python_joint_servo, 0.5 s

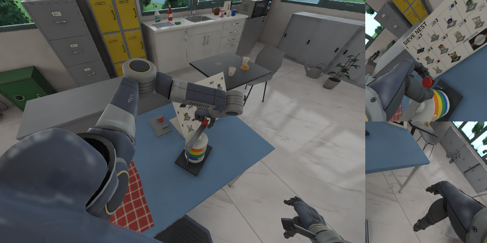R joints 60 -19 -28 126 13 -79 -35, 353 -267 902, 0 1 -100, 100 0 0, 96, tips 15 -12 123, 21 102 125, 4 107 125, -12 107 122, -28 105 102. L joints 21 94 -103 85 66 -100 127, 532 160 1020, -1 0 -100, -44 -90 0, 42, tips 15 -18 124, 24 -75 125, 6 -75 125, -10 -41 66, -21 -39 59. Torso joints 651. Base. Head 30 48. Camera 101 40 1511, 58 33 -75, 50 -87 0
right.servo_j([1.053, -0.327, -0.490, 2.197, 0.221, -1.374, -0.613])
right.gripper.move(0.096)
right.move_thumb(0.015, -0.012, 0.123)
right.move_index(0.021, 0.102, 0.125)
right.move_middle(0.004, 0.107, 0.125)
right.move_ring(-0.012, 0.107, 0.122)
right.move_little(-0.028, 0.105, 0.102)
left.servo_j([0.363, 1.638, -1.802, 1.483, 1.153, -1.747, 2.225])
left.gripper.move(0.042)
left.move_thumb(0.015, -0.018, 0.124)
left.move_index(0.024, -0.075, 0.125)
left.move_middle(0.006, -0.075, 0.125)
left.move_ring(-0.010, -0.041, 0.066)
left.move_little(-0.021, -0.039, 0.059)
torso.move(0.651)
base.move(0.000, 0.000, 0.000)
head.move(0.522, 0.839)

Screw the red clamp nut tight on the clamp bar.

right.move_index(0.021, 0.106, 0.123)
right.move_little(-0.028, 0.105, 0.101)
left.servo_j([0.363, 1.638, -1.802, 1.483, 1.153, -1.746, 2.223])
left.gripper.move(0.025)
left.move_thumb(0.015, -0.027, 0.124)
left.move_index(0.024, -0.066, 0.125)
left.move_middle(0.006, -0.066, 0.125)
left.move_ring(-0.010, -0.040, 0.066)
left.move_little(-0.022, -0.039, 0.058)
